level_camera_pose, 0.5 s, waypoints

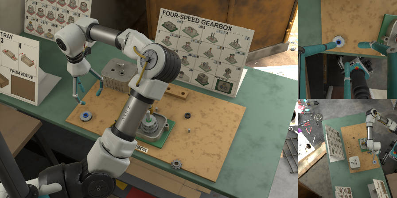R -313 1001 869, 1 100 0, 63 -1 -77, 60, tips 0 -37 199, 31 18 199, -32 18 199. Base. Camera 1157, -5 77 64, 100 7 0
R422750467501600500563499423060t500500500i500500500m500500500 B500500500

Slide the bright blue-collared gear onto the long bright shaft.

R415767468501600500503500400061
